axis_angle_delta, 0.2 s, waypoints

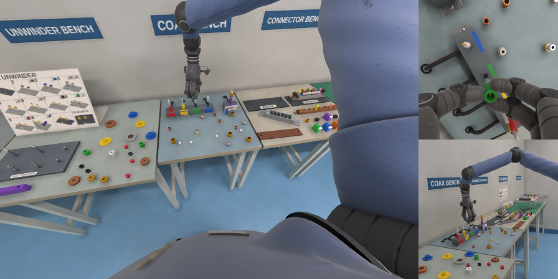R 839 -64 115, -9 4 -100, -86 49 10, 4, tips 0 -16 158, 15 12 160, -15 11 159. Base. Camera 133 -18 568, 63 -12 -77, -18 -98 0

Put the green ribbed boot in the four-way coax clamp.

position: 0.0 0.0 -3.5; rotation: 0.29 -0.95 0.10 0.1; gripper: 0.0; thumb: 0.0 1.1 -0.6; index: 0.0 -1.0 -0.6; middle: 0.0 -0.9 -0.5
base: -0.1 0.0 0.0
